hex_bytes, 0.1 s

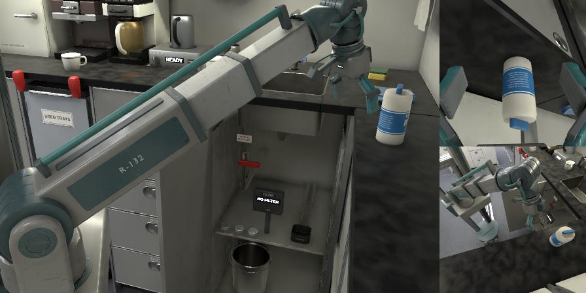R 318 294 886, 31 94 15, -43 0 90, 96. Base. Camera 1497, 1 41 91, 100 -1 0

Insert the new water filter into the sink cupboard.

8008008008008008000008127FC80D
